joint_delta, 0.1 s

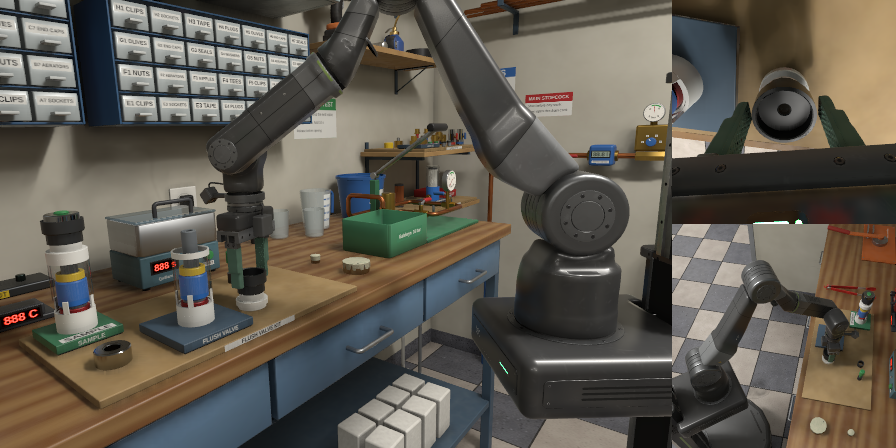R joints 6 43 82 0 55 -161, 576 -116 72, 0 0 -100, -42 -91 0, 66. Torso joints 499. Base. Camera 409 684 321, 1 -98 -19, -100 0 -3

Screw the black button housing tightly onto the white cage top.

R500500500500500501480 B500500500
